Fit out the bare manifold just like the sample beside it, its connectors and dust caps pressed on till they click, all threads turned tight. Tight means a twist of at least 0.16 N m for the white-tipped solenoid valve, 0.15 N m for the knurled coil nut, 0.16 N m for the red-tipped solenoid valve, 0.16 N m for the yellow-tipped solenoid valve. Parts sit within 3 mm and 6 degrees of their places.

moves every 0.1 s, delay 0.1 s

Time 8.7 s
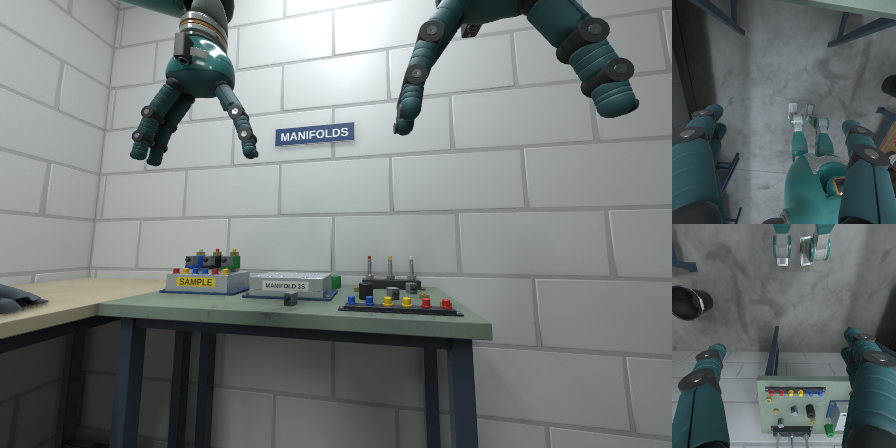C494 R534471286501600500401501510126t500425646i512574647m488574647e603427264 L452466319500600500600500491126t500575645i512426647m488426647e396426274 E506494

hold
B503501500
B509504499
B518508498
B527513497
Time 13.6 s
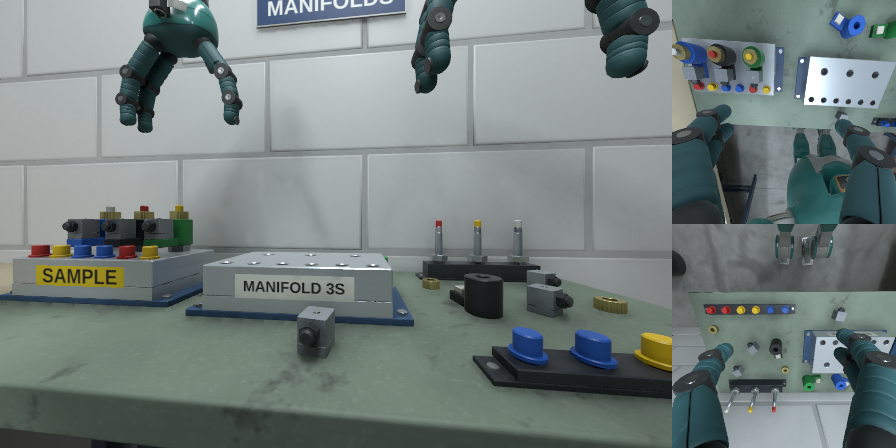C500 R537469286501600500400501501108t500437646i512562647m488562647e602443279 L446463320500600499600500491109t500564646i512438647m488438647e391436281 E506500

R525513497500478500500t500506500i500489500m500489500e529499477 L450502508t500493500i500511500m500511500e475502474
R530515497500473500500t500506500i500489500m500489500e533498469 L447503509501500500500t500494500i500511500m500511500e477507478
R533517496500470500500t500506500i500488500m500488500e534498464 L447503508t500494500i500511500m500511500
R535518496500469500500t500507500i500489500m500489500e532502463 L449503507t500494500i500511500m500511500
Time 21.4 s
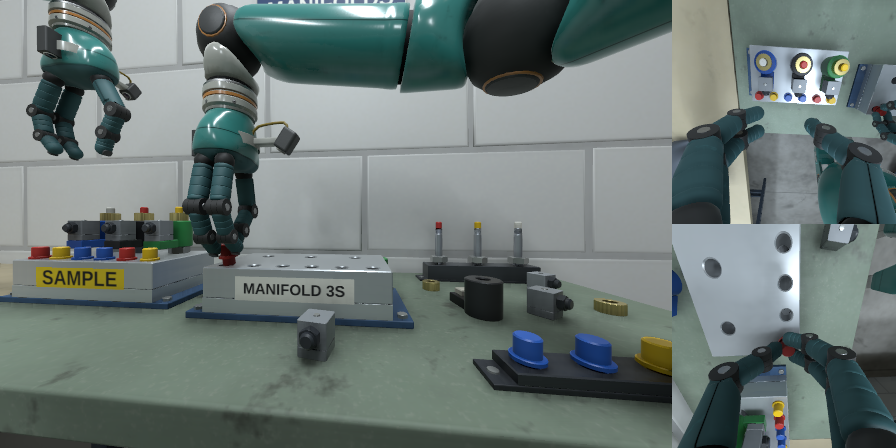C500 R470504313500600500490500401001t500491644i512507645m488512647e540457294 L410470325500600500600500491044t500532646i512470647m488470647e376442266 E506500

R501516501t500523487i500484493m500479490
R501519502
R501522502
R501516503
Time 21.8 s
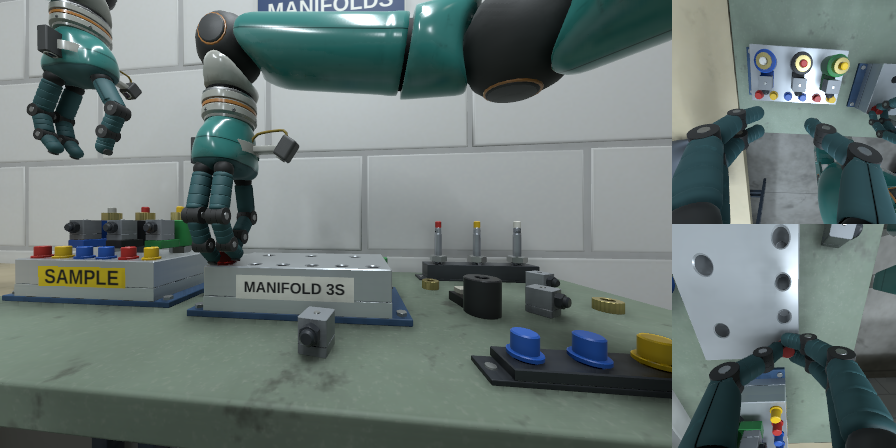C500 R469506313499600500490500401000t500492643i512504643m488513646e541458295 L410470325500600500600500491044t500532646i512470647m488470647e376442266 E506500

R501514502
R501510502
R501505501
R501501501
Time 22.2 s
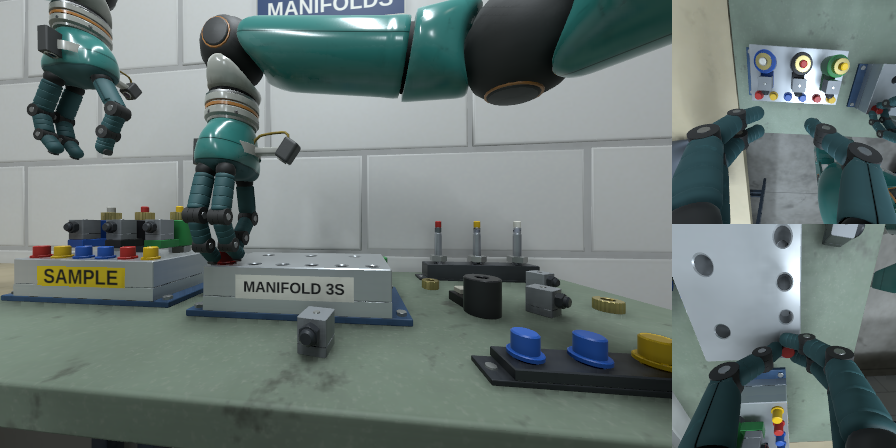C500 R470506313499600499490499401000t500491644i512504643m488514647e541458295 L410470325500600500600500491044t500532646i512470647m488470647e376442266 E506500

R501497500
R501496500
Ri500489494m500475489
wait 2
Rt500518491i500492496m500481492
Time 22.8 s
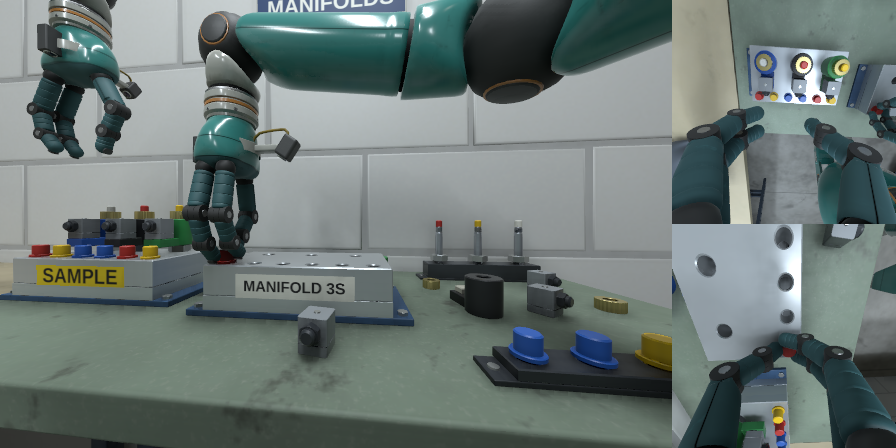C500 R470505313500600500490500401000t500491644i512503644m488514647e541458295 L410470325500600500600500491044t500532646i512470647m488470647e377442266 E506500

Rt500506498i500497499m500493498
Rt500499500i500501500m500501500
Rt500498500i500502500m500502500
Rt500497499i500503499m500504499
Rt500496499i500504499m500504499
Rt500493500i500513501m500505499
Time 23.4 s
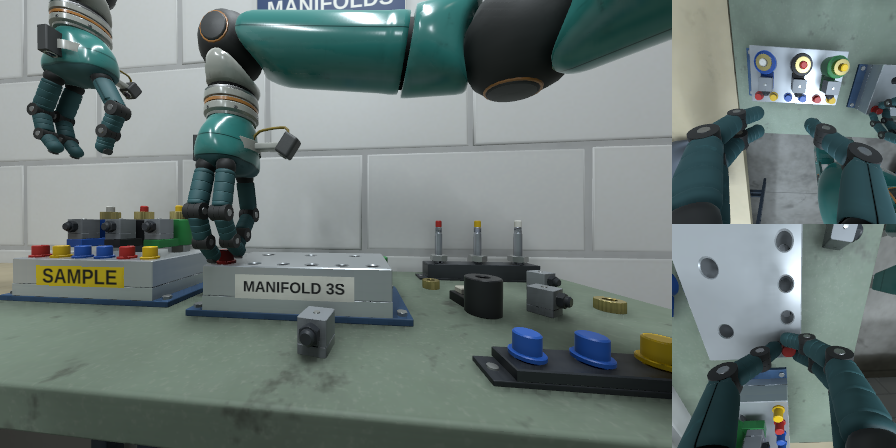C500 R470505313500600500490500401006t500488644i512505643m488518647e541457295 L410470325500600500600500491044t500532646i512470647m488470647e376442266 E506500

Rt500493501i500516503m500502500
Ri500516503m500499500
Ri500506502
R500499500i500500501
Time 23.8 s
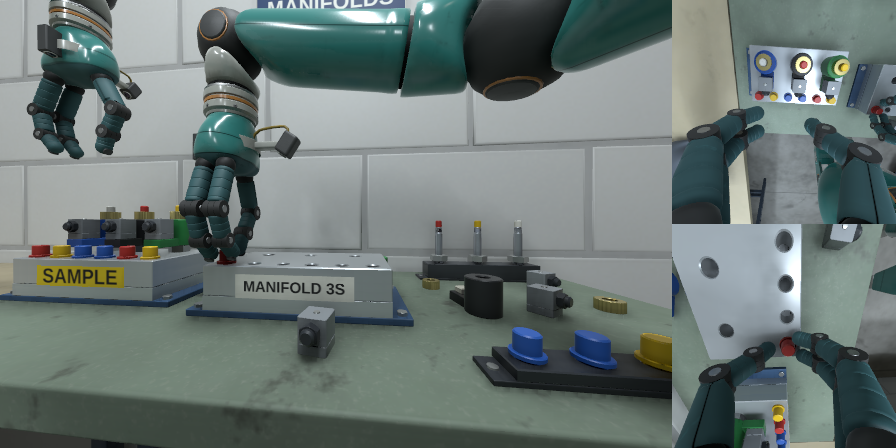C500 R470504313500600500490500401022t500481645i512521646m488520647e541457295 L410470325500600500600500491044t500532646i512470647m488470647e376442266 E506500

R500492500e498492499
R502485499e501488498
R510481496
R521481492
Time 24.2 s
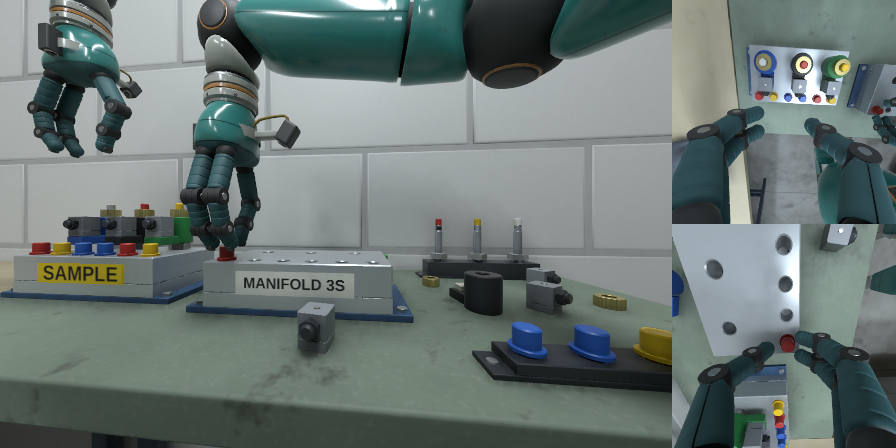C500 R470501313500600500490500401021t500481645i512520647m488519647e541454294 L410469325500600500600500491044t500532646i512470647m488470647e377441266 E506500

R537492487
R550500483
R557504480e560504501
R558505479e559503496
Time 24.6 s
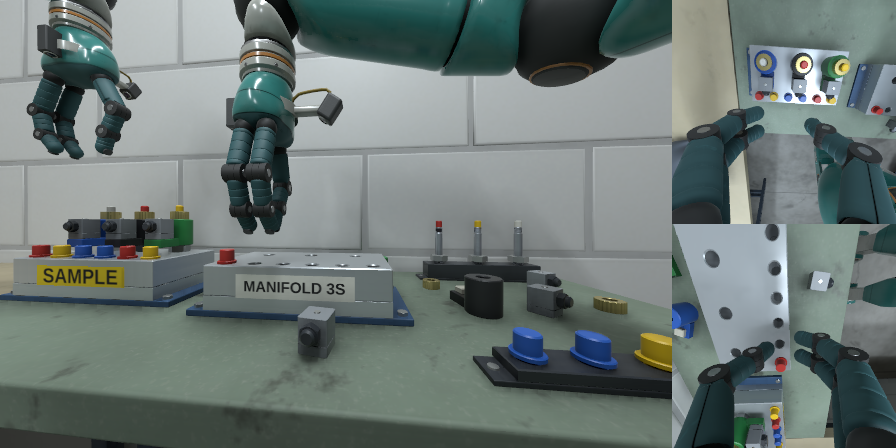C500 R488497307500600501490501401021t500481645i512519647m488519647e564454296 L410470325500600500600500491044t500532646i512470647m488470647e376442266 E506500

R558505479e557506492
R558505479e558507487
R559506479e559505481
R558505479
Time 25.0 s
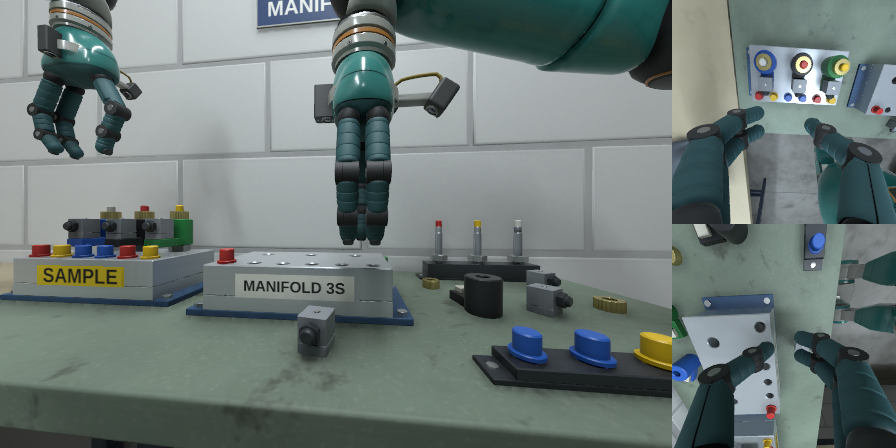C500 R510499299500600501490501401021t500481645i512519647m488519647e583455293 L410470325500600500600500491044t500532646i512470647m488470647e376442266 E506500

R558505479
R557505480
R556505480
R552506481e547497453
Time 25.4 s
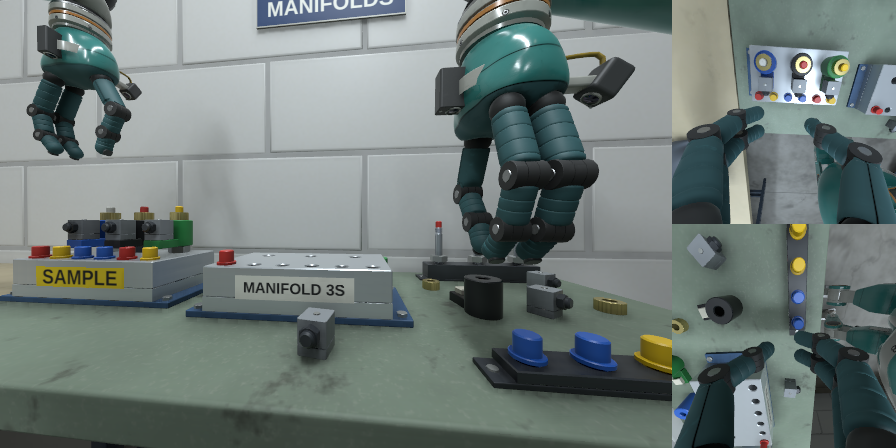C500 R539501288500600501490501401021t500481645i512519647m488519647e614458274 L410470325501600500600499491044t500532646i512470647m488470647e376442266 E506500

R539509486e533497461
R524514491
R511517497
R504517500
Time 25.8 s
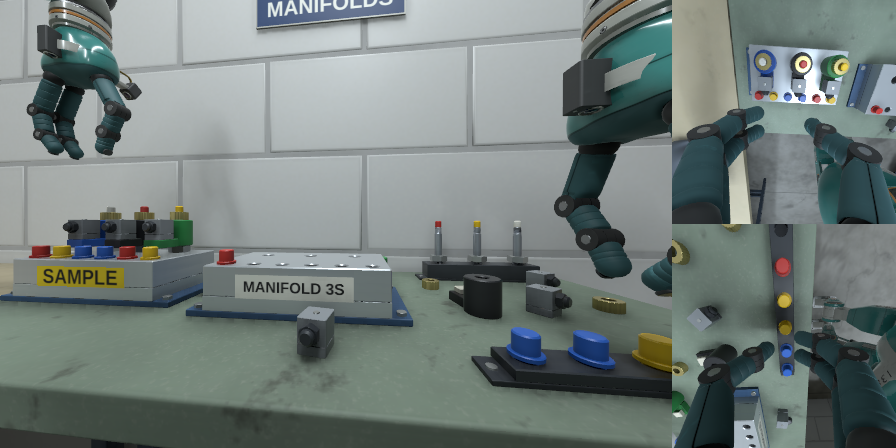C500 R554506283500600500490500401021t500481645i512519647m488519647e625459262 L410470325500600500600500491044t500532646i512470647m488470647e376442266 E506500

R500511500
R499504500
hold
hold
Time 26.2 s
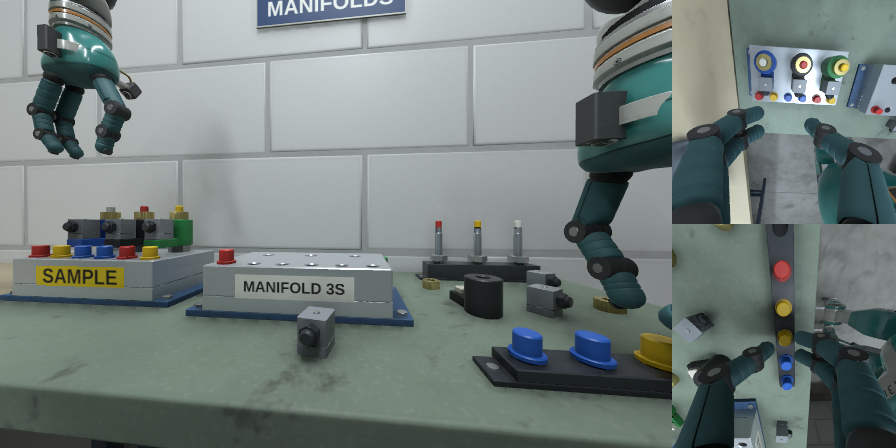C500 R554510283500600500490500401021t500481645i512519647m488519647e625460262 L410470325500600500600500491044t500532646i512470647m488470647e376442266 E506500

hold
R500505501
R500511501t500503501i500496500m500495500
R500513500t500504501i500495500
R499512500t500505500i500495500m500494500
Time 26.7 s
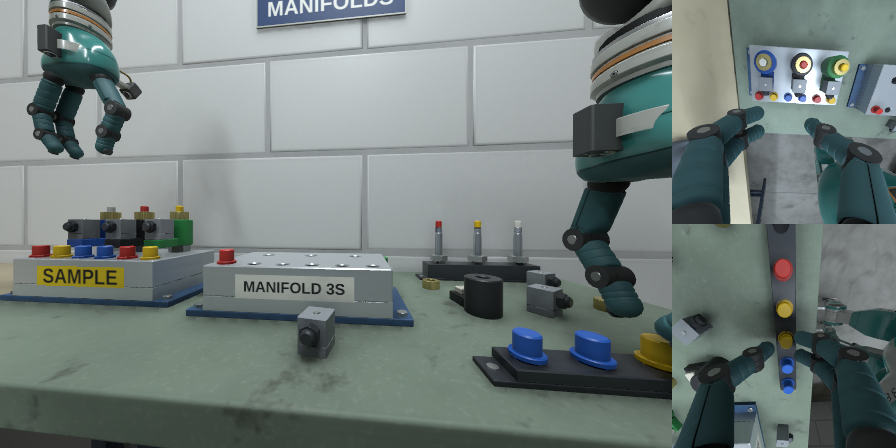C500 R554513283501600500490500401018t500482646i512518647m488517647e625462262 L410470325500600500600500491044t500532646i512470647m488470647e376442266 E506500

R499508500t500506500i500495500m500494500
Rt500506500i500495500m500494500
Rt500505500i500495500m500494500
Rt500500499i500498500m500499499
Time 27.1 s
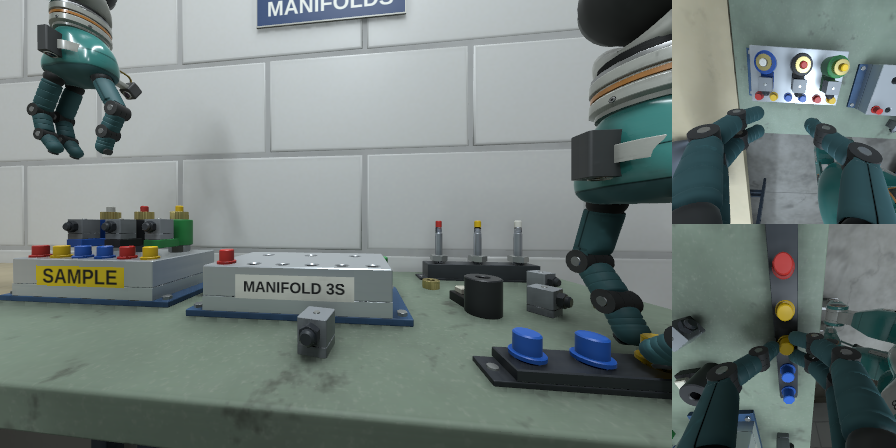C500 R554516283500600500490500401007t500487646i512512647m488512648e625463263 L410470325500600500600500491044t500532646i512470647m488470647e376442266 E506500

Rt500505498i500498499m500496498
Rt500508496i500495498m500494497
Rt500511496i500494497m500492497
R500499500
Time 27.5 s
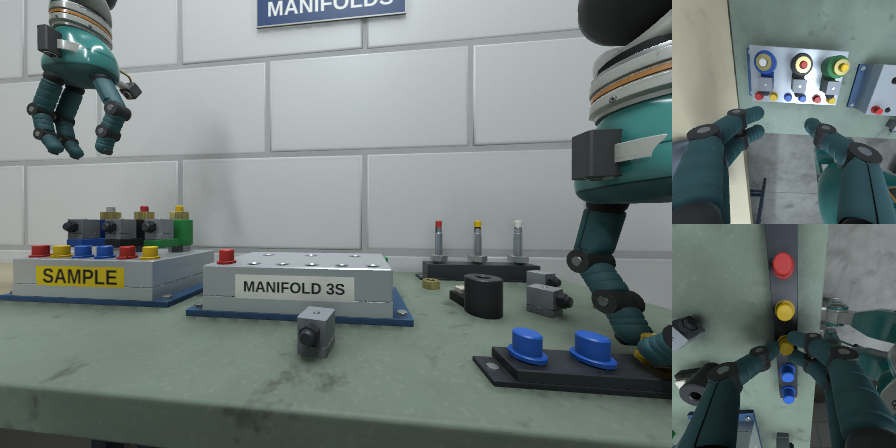C500 R554516283500600500490500401006t500488646i512512647m488511647e625463262 L410470325500600500600500491044t500532646i512470647m488470647e376442266 E506500

R500494500i500493497
R500489500m500491496
R500488500
R500489500
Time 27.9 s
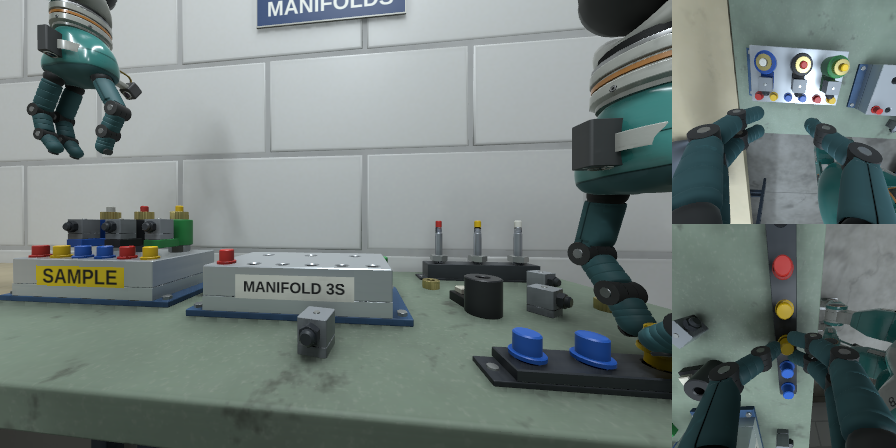C500 R554513283500600500490500401005t500489645i512512647m488511647e625462262 L410470325500600500600500491044t500532646i512470647m488470647e376442266 E506500

R500493500
R500497500
hold
hold
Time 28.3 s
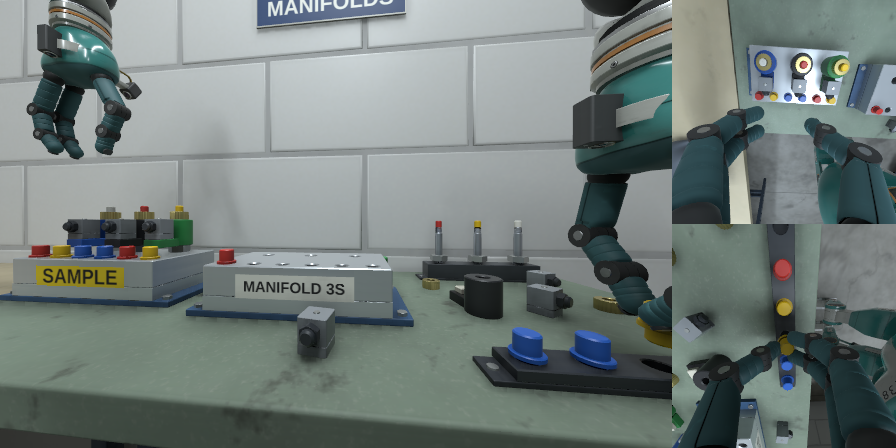C500 R554510283500600500490500401005t500489646i512512647m488511647e625460262 L410470325500600500600500491044t500532646i512470647m488470647e376442266 E506500

R498493501t500511495i500491496m500490496
R494485503t500519490i500485493m500484493
R479483508t500526485i500479490m500478489
R464486513
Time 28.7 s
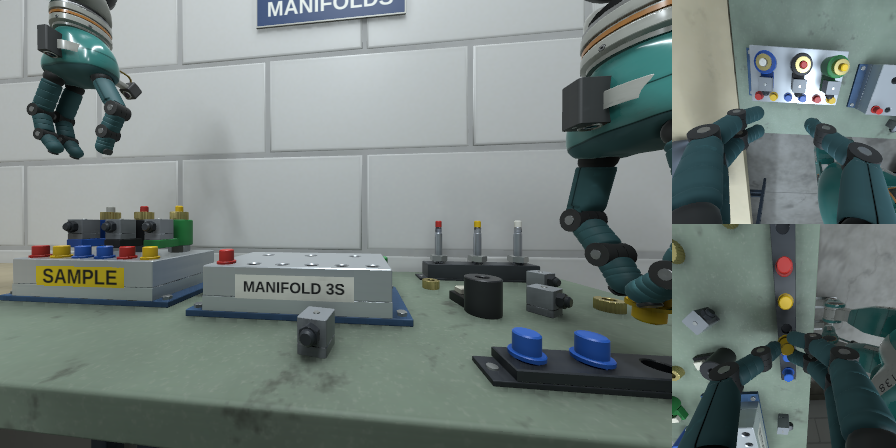C500 R552506284500600500490500401004t500490645i512511646m488510647e623459264 L410470325500600500600500491044t500532646i512470647m488470647e376442266 E506500

R452489518e455495544
R445491521m500478489
R443491521
R443492521
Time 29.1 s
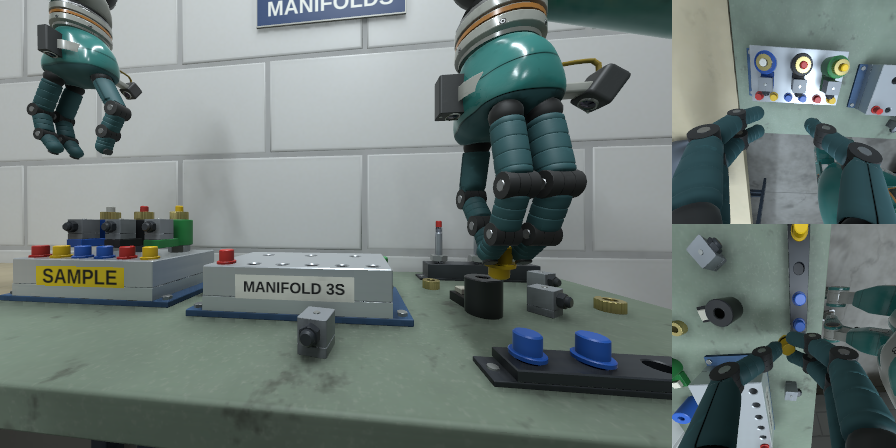C500 R530501292501600500490500401002t500491644i512510646m488510647e605458282 L410470325500600500600500491044t500532646i512470647m488470647e376442266 E506500

R443492521
R443492521e444492519
R443492521e445489513
R444492521
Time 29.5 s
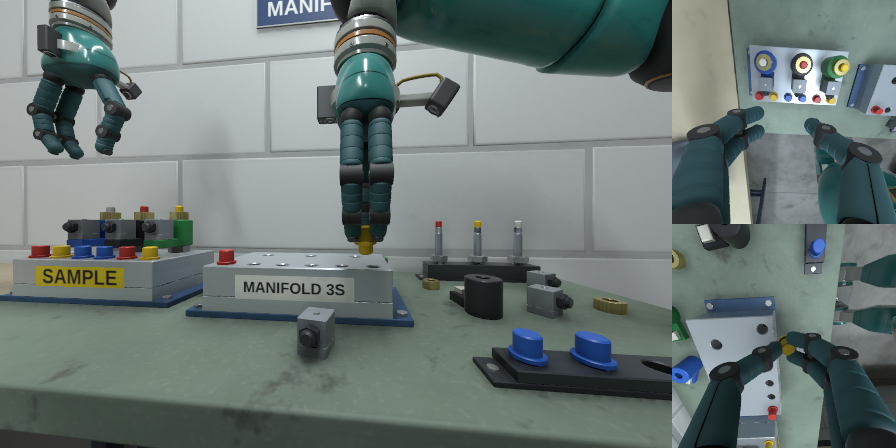C500 R502497303501600500490500401002t500491644i512510646m488510647e573454295 L410470325500600500600500491044t500532646i512470647m488470647e376442266 E506500

R446492521
R449493519
R462500514
R476507510
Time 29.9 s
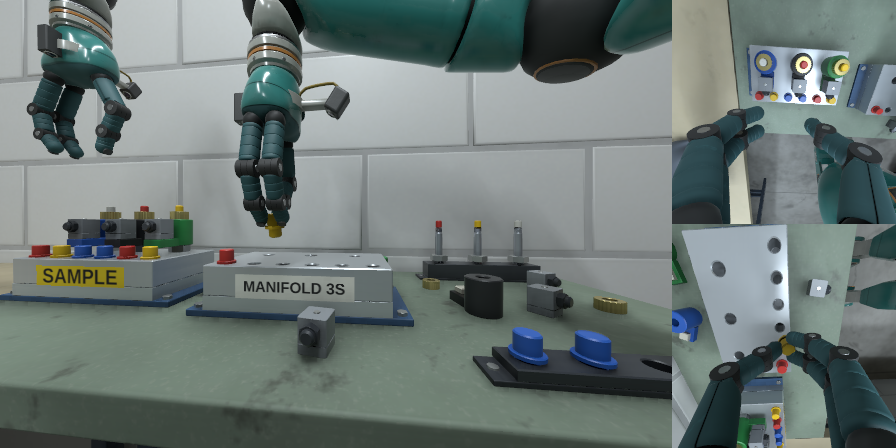C500 R481495311501600500490500401002t500491644i512510646m488510647e551452295 L410470325500600500600500491044t500532646i512470647m488470647e377442266 E506500

R489513506
R498516502
R501511500
hold
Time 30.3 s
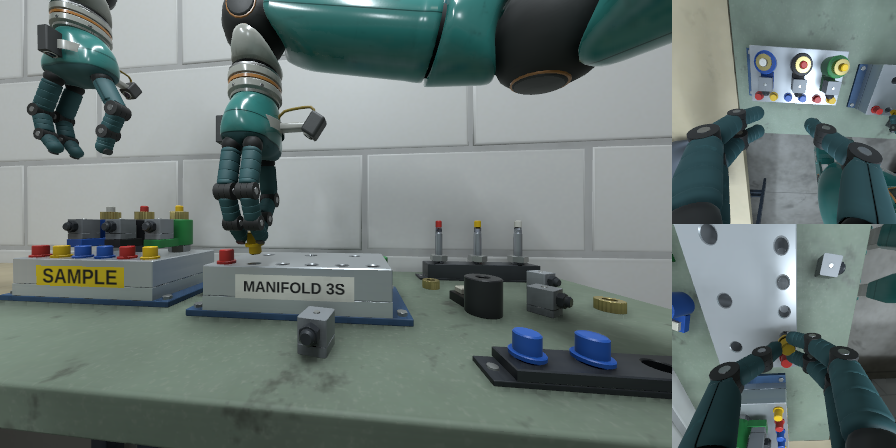C500 R478501312500600500490500401002t500491644i512510646m488510647e549455296 L410470325500600500600500491044t500532646i512470647m488470647e376442266 E506500

hold
R500500500
hold
Rt500523487i500480490
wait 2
R499504500
R499508500
R500511501e502501500
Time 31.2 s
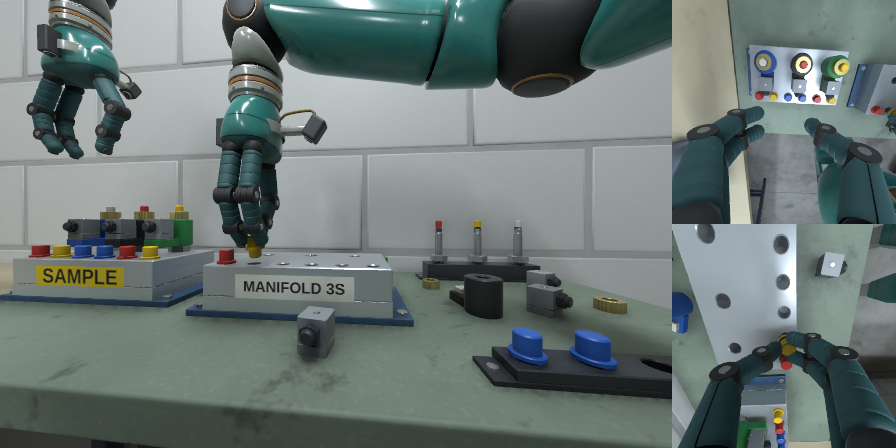C500 R478502312500600500490500401002t500491645i512510646m488510647e549457296 L410470325500600500600500491044t500532646i512470647m488470647e376442266 E506500

R500511503e501502500 Le500500500
R501511503
R501513503
R501514502t500525486i500481491m500479490
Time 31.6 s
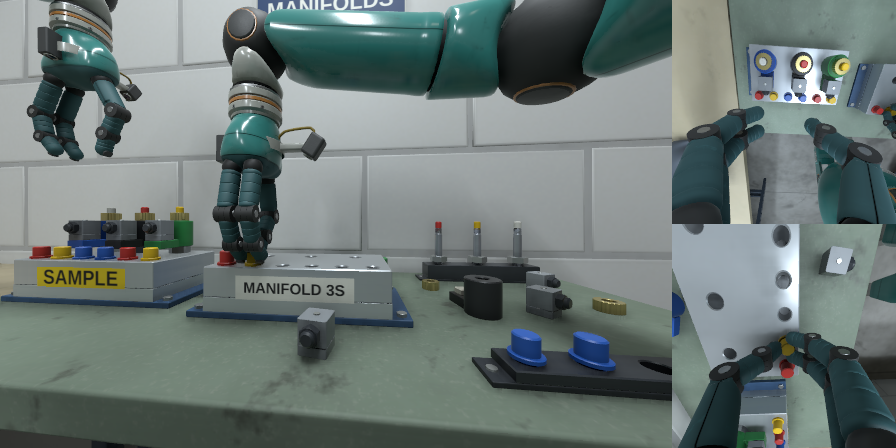C500 R477505312500600500490500400002t500490645i512510646m488510646e549457296 L410470325500600500600500491044t500532646i512470647m488470647e376442266 E506500

R501518503
R501518503
hold
R500513502
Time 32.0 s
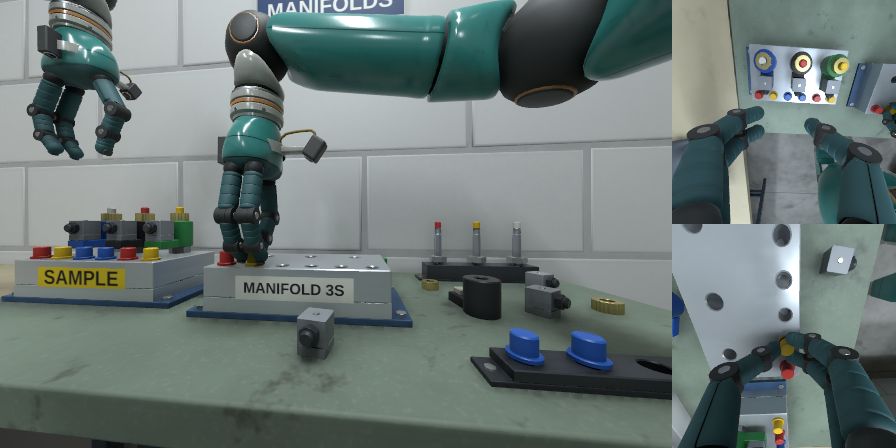C500 R477506313499600500490500401002t500490645i512510645m488509645e549458297 L410470325500600500600500491044t500532646i512470647m488470647e376442266 E506500

R500509502
R500504502
R500500502
hold
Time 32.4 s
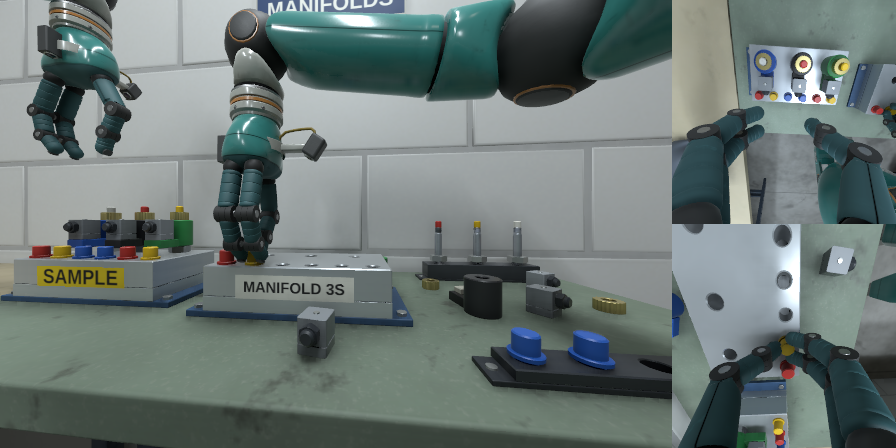C500 R478505312500600499490499401002t500490645i512510645m488509646e549458296 L410470325500600500600500491044t500532646i512470647m488470647e376442266 E506500

R500500501
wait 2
Rt500513494i500490496m500489496
Rt500499500i500499500m500499500
Rt500499500i500501500m500501500
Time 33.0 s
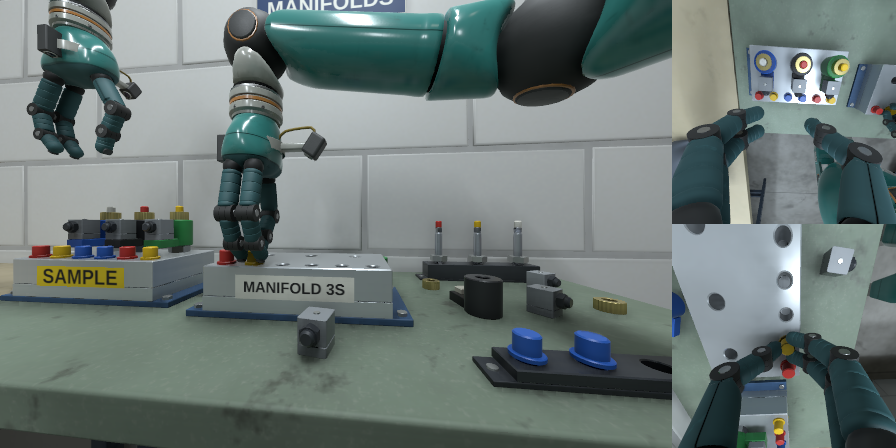C500 R478505312500600500490500401003t500490645i512511646m488510646e549458296 L410470325500600500600500491044t500532646i512470647m488470647e376442266 E506500

Rt500498500i500503500m500503500
Rt500497500i500504500m500504500
Rt500492500i500507500m500507500
R500500500i500508500m500508500
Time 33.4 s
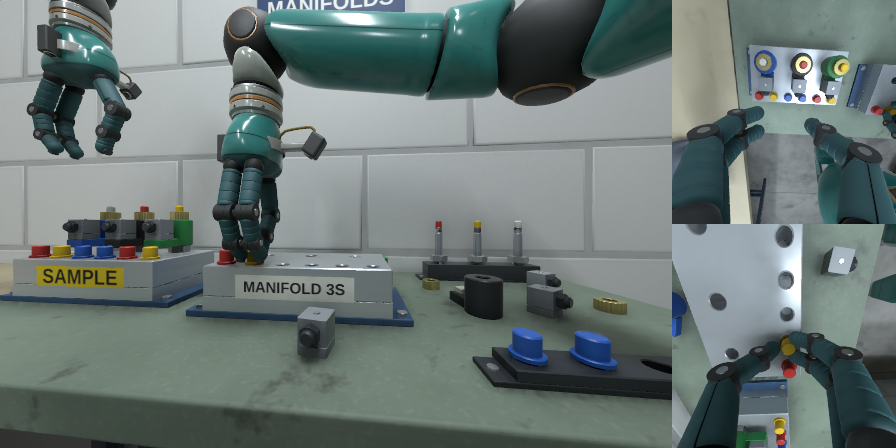C500 R478505313500600500490500401012t500485646i512515646m488513646e549457296 L410470325500600500600500491044t500532646i512470647m488470647e376442266 E506500

Ri500508501m500508501
Ri500502501m500504501
Ri500499500m500500501
R500496500m500499500
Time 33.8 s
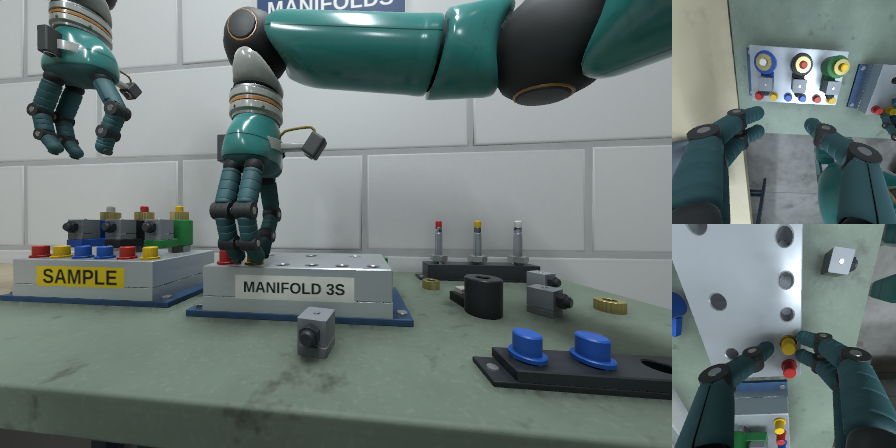C500 R478505313500600500490500401023t500480646i512521647m488520647e549457296 L410470325500600500600500491044t500532646i512470647m488470647e376442266 E506500

R500488500i500498500
R506482497
R515481493
R528487487
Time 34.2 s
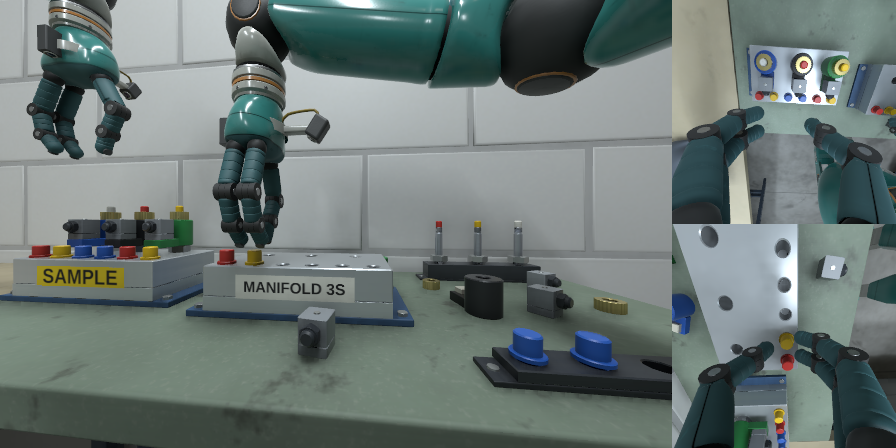C500 R480499312500600500490500401022t500480646i512519647m488519647e550455296 L410470325500600500600500491044t500532646i512470647m488470647e376442266 E506500

R542497480e545498500
R552505476
R555506473
R555507473
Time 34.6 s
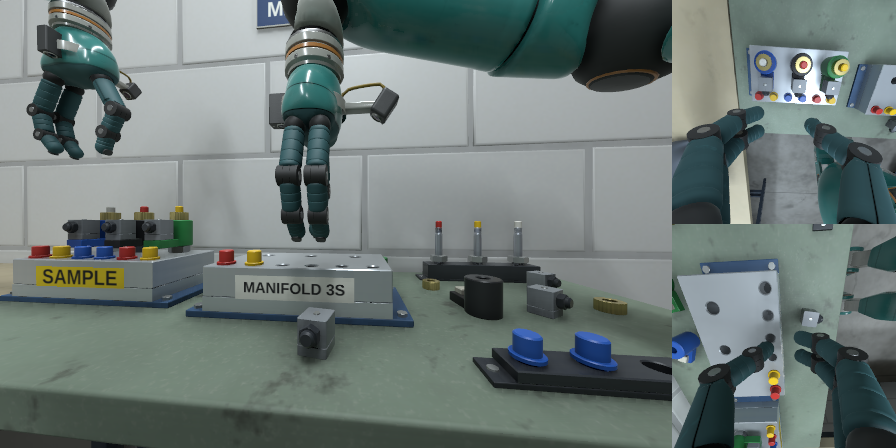C500 R498499303500600501490501401022t500480646i512519647m488519647e568454296 L410470325500600500600500491044t500532646i512470647m488470647e376442266 E506500

R555507473
R555507474e556502479
R554506474
R545509478
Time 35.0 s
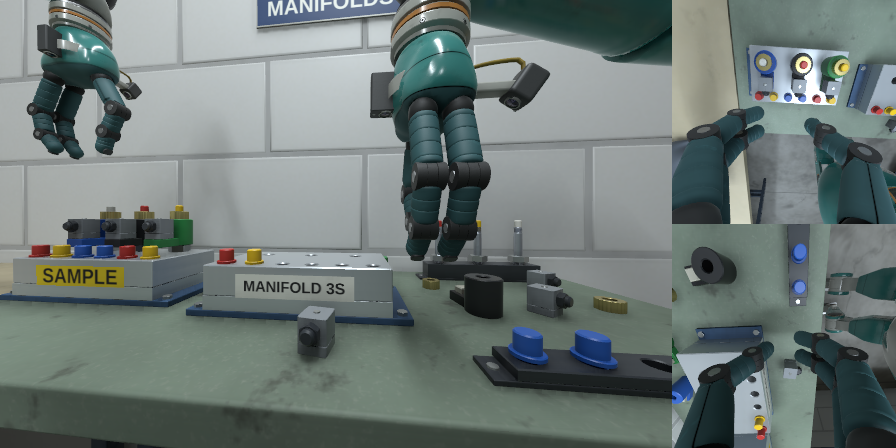C500 R522501291500600501490501401022t500480646i512519647m488519647e592456289 L410470325500600500600500491044t500532646i512470647m488470647e376441266 E506500

R531513485
R517517492
R506518497
R501514500
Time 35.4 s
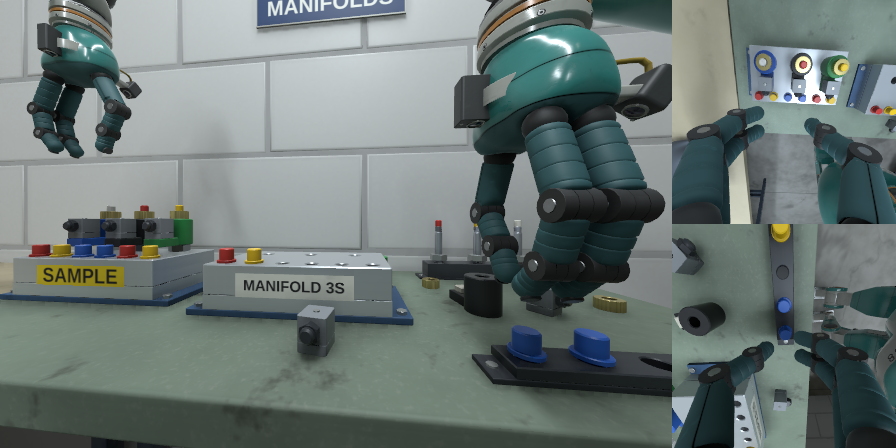C500 R534507285500600500490500401022t500480646i512519647m488519647e607460281 L410469325500600500600500491044t500532646i512470647m488470647e376442266 E506500

R500507501
hold
hold
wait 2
R499506500
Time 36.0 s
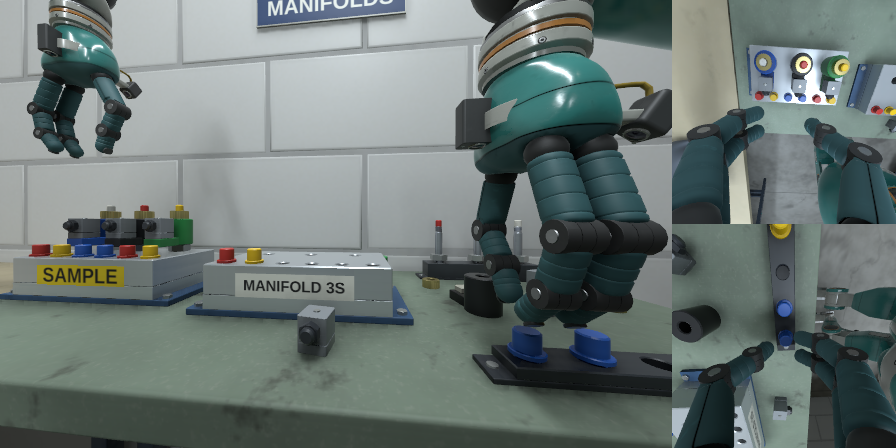C500 R534510285500600500490500401022t500480646i512519647m488519647e608462281 L410470325500600500600500491044t500532646i512470647m488470647e376442266 E506500

R499511500t500504500i500496500m500496500
R500513500t500505500i500495500m500495500
R500513500t500505500i500495500m500495500
R500508500t500505500i500495500m500495500
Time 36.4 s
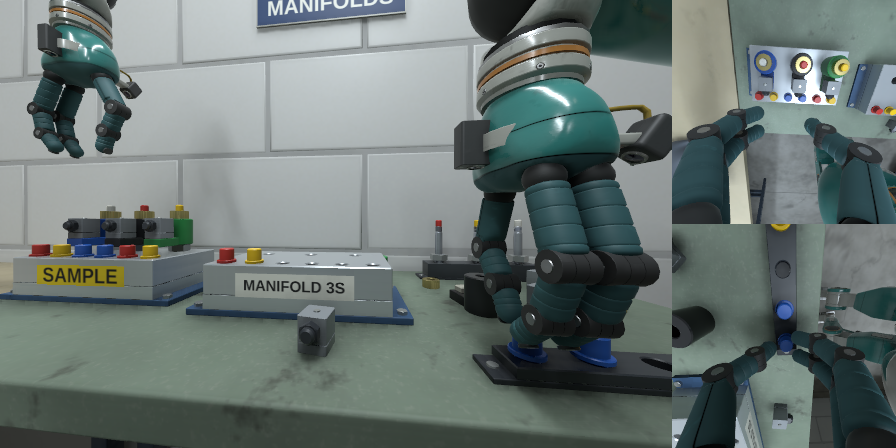C500 R534514285500600500490500401014t500484646i512515647m488516647e608464281 L410470325500600500600500491044t500532646i512470647m488470647e376442266 E506500

Rt500505500i500495500m500495500
Rt500505500i500495500m500495500
Rt500500499i500494500m500499500
Rt500502499i500498499m500497499
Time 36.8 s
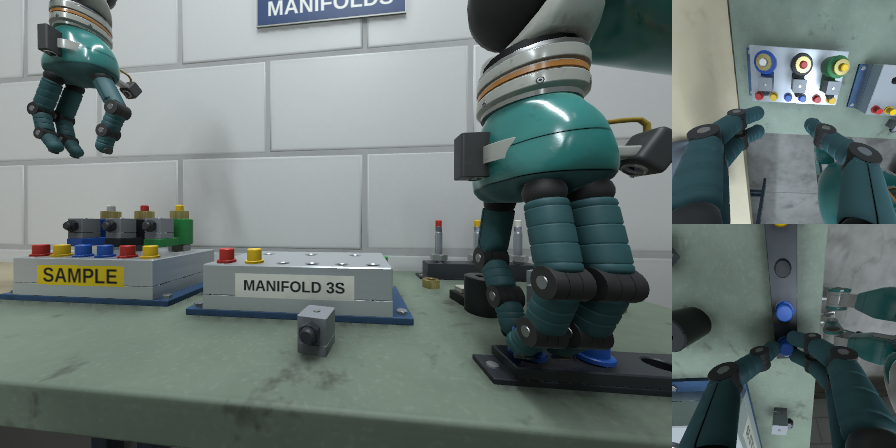C500 R534515285500600500490500401007t500487646i512510647m488513648e608465281 L410470325500600500600500491044t500532646i512470647m488470647e376442266 E506500

Rt500506498i500497498m500495498
Rt500509497i500497498m500494498
hold
R500495500i500496498
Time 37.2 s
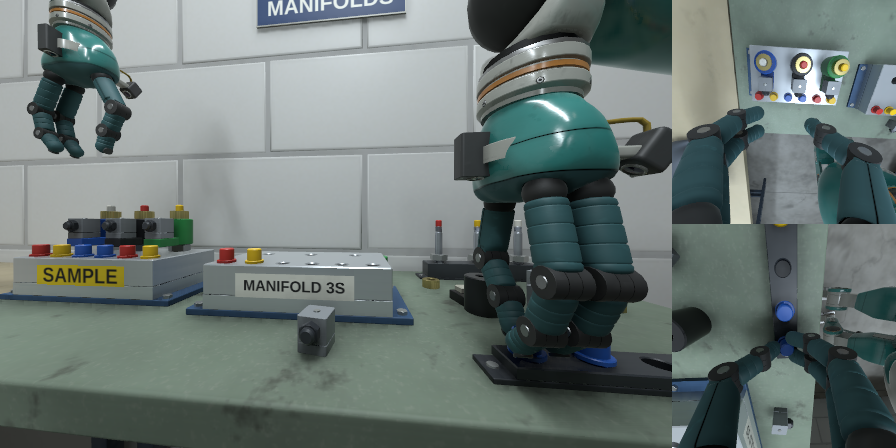C500 R534515285500600500490500401006t500488646i512510647m488512647e608465281 L410470325500600500600500491044t500532646i512470647m488470647e376442266 E506500

R500490500m500493497
R500487500
R500488500
R500493500
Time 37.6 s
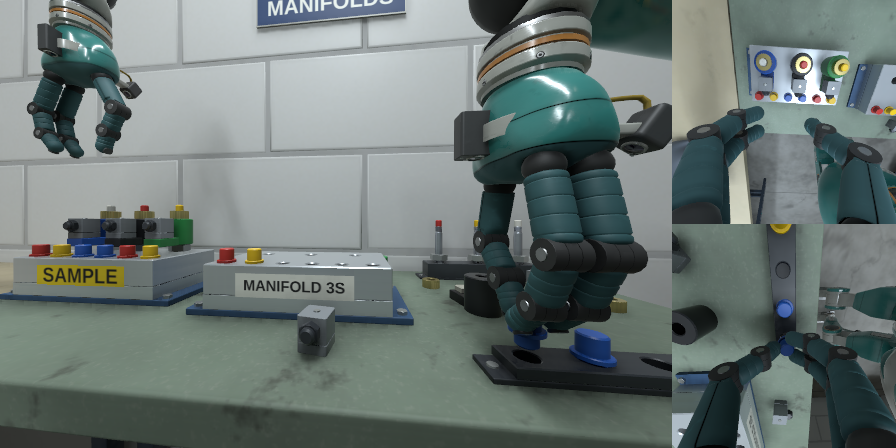C500 R534511285500600500490500401005t500489646i512510646m488512647e608463281 L410470325500600500600500491044t500532646i512470647m488470647e376442266 E506500

hold
hold
R493498503t500508497i500495499m500492497
R485495508t500514494i500491497m500487495
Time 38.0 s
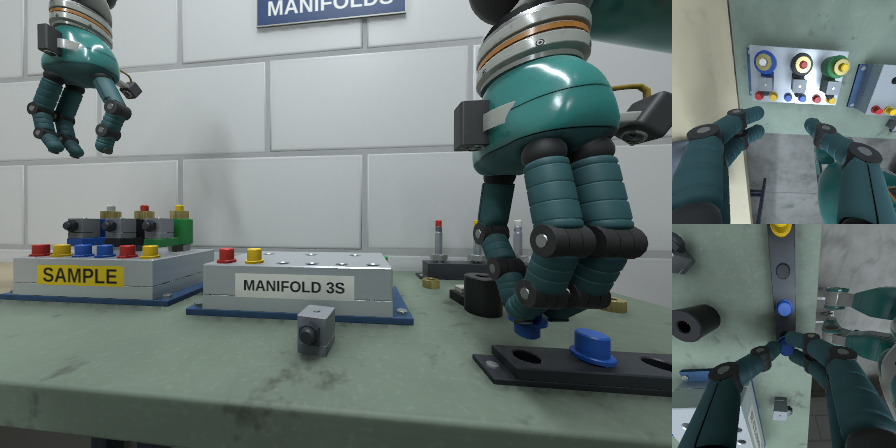C500 R534510285500600500490500401005t500489646i512509646m488512647e607462281 L410470325500600500600500491044t500532646i512470647m488470647e376442266 E506500

R472490515t500519490i500487494m500483492
R461486521e460491522
R454484524m500482492e452488522
R451483526i500489495e451488519
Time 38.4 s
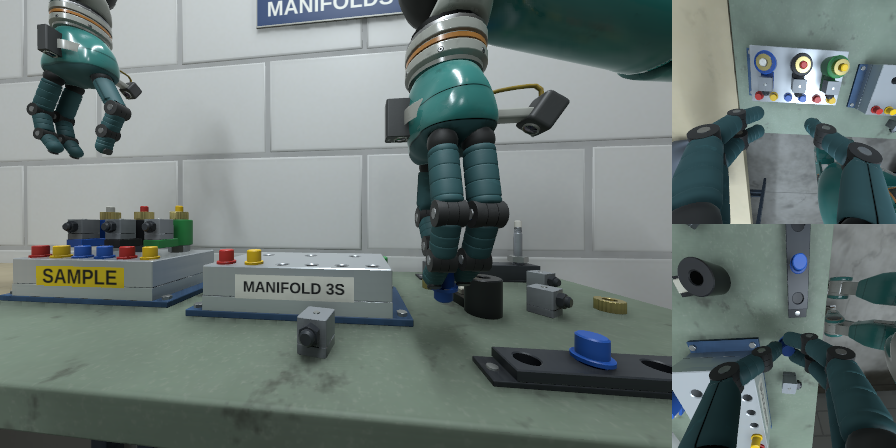C500 R517505294500600500490500401002t500490645i512507645m488513647e590459290 L410470325500600500600500491044t500532646i512470647m488470647e376442266 E506500

R450484527t500519490m500480491e447490516
R450483526t500521489i500487494m500478490e449488511
R452483525t500523487i500485493m500476488
R457486523t500524486i500484493m500475488
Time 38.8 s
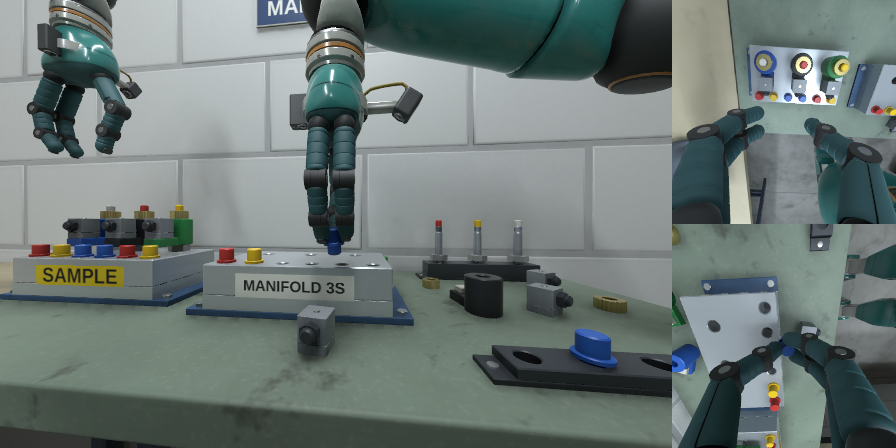C500 R498498304501600500490500401001t500491645i512507645m488512647e573455295 L410470325500600500600500491044t500532646i512470647m488470647e376442266 E506500

R469496517m500475487
R482505510i500486493
R492511505t500522488i500488494m500476488
R498514501t500517492i500493497m500480491
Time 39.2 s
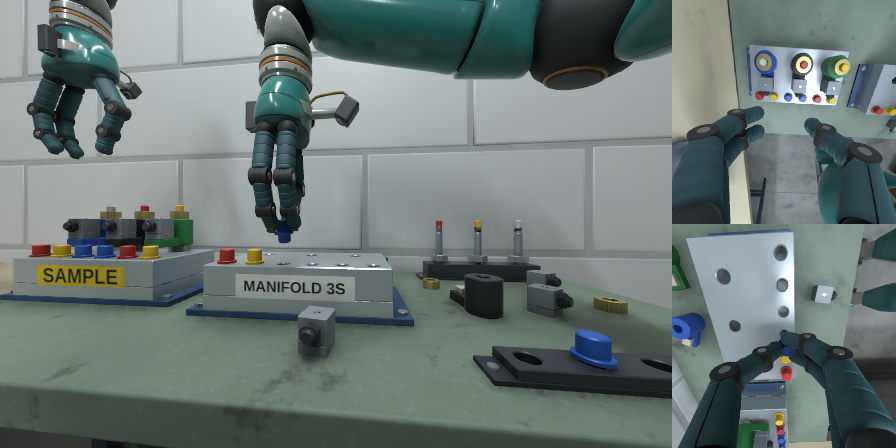C500 R486497311501600500490500401001t500491644i512505645m488513647e557454296 L410470325500600500600500491044t500532646i512470647m488470647e376442266 E506500

R500511500
hold
hold
hold
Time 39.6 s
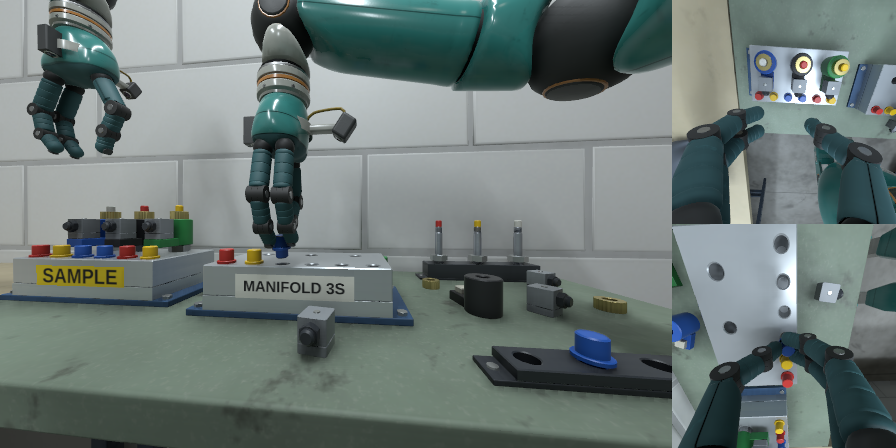C500 R486501311500600500490500401001t500491645i512506645m488513647e557456297 L410470325500600500600500491044t500532646i512470647m488470647e376442266 E506500

hold
R501504500
R501508500
R501510501
R501510502
R501511502
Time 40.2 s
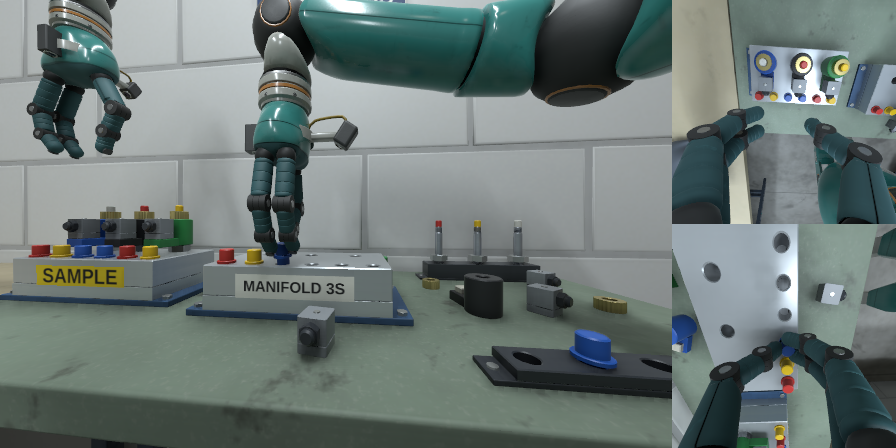C500 R486504311500600500490500401001t500491645i512506645m488513647e558458297 L410470325500600500600500491044t500532646i512470647m488470647e376442266 E506500

R501512502t500520490i500491496m500477489
R501515502t500522488i500489495m500475488
R501517502t500525485i500484491m500477489
R501518502
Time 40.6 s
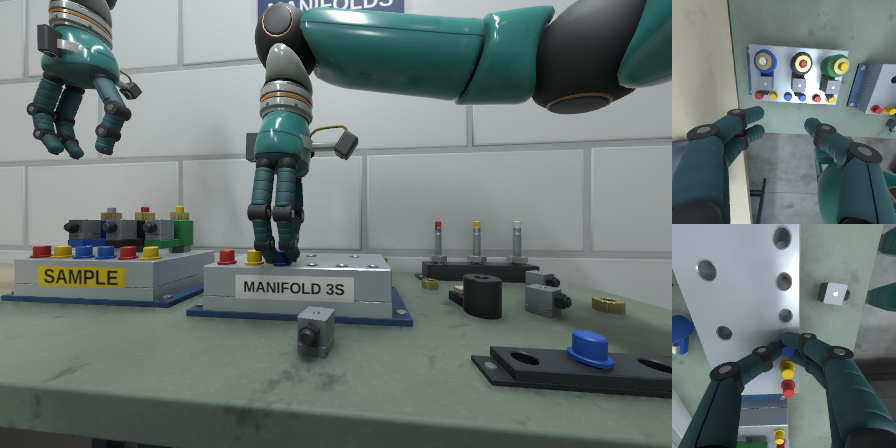C500 R486505312499600500490500401002t500490645i512505645m488513646e558460297 L410470325500600500600500491044t500532646i512470647m488470647e376442266 E506500

hold
R501512501m500476491
R501508501e498499500
R501503501e499495499
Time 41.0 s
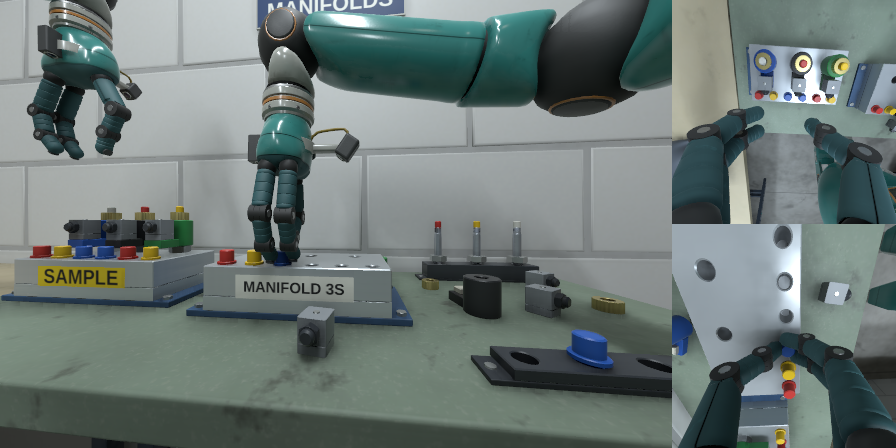C500 R486505312498600500490499401001t500491645i512504644m488514645e559460297 L410470325500600500600500491044t500532646i512470647m488470647e376442266 E506500

R500499500
R500499500
hold
hold
